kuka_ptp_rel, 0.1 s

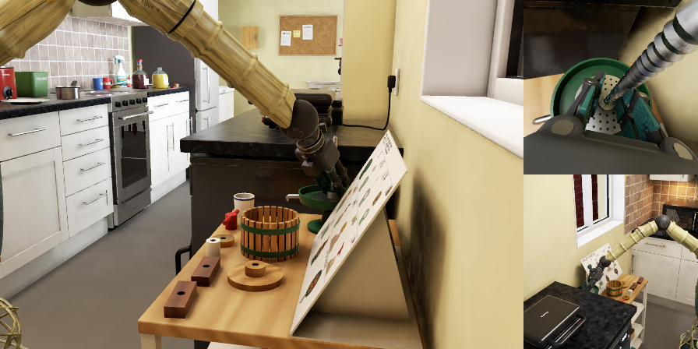R joints 130 -11 19 78 -135 19 109, 947 177 116, 45 52 -73, 76 -65 1, 29. Torso joints 422. Camera 759 -982 400, 1 98 -22, 100 0 1

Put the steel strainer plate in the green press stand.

PTP_REL {A1 -0.05, A2 0.03, A3 0.01, A4 0.02, A5 0.02, A6 -0.03, A7 -0.06}
GRIP(43.8)
